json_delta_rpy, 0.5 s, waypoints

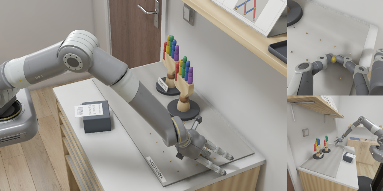R 718 -282 36, 58 27 -77, 45 -89 3, 10, tips 0 -21 175, 30 116 164, 0 12 177, -30 120 161. Base. Camera 100 -1262 1127, 30 75 -59, 93 -37 0

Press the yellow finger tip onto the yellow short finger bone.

{"arm": {"position": {"x": -0.1, "y": 11.3, "z": 39.2}, "rotation": {"roll": -1.3, "pitch": -0.5, "yaw": 2.0}, "grip": 0.00, "thumb": {"thumb_x": 0.0, "thumb_y": 27.0, "thumb_z": -13.0}, "index": {"index_x": 0.0, "index_y": -6.9, "index_z": 5.8}, "middle": {"middle_x": 0.0, "middle_y": -39.0, "middle_z": -24.0}, "ring": {"ring_x": 0.0, "ring_y": -14.7, "ring_z": 10.0}}, "base": {"forward": 0.1, "left": 0.0, "turn_left": 0.0}}
